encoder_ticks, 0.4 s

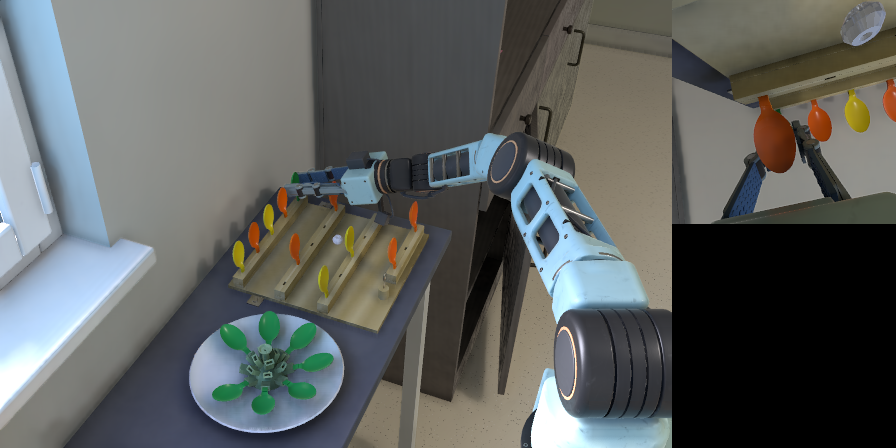R joints 67 89 26 45 69 42 55, 645 -545 63, 94 0 -35, 0 100 0, 30. Torso joints 370. Base. Camera 81 586 968, 31 -72 -62, -92 -39 0
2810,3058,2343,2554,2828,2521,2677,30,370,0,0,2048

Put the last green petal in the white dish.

2818,3022,2347,2591,2830,2513,2680,29,370,0,0,2048
